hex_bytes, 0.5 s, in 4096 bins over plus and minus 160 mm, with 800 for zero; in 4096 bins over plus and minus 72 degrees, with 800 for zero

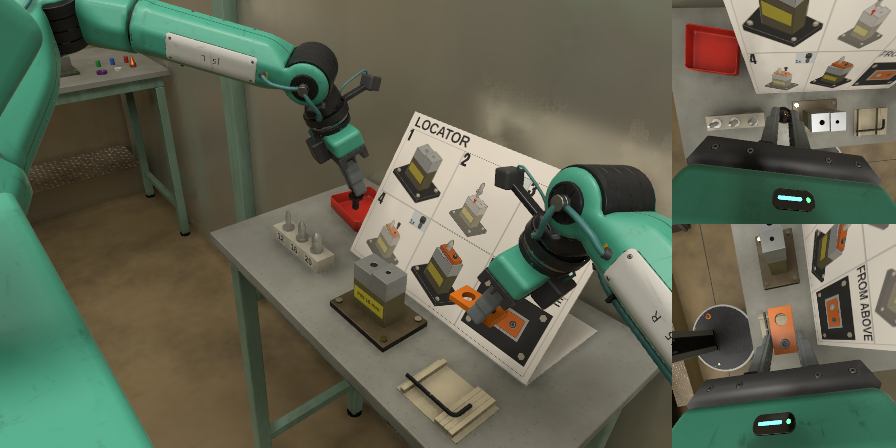R 195 423 483, -26 91 33, 80 1 60, 34. L 35 395 757, 34 93 15, 41 0 -91, 15. Base. Camera 1442, 0 53 85, 100 0 0

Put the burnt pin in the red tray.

800800800800800800FFF94E2DA9FC7D37FE88AFFF800800800
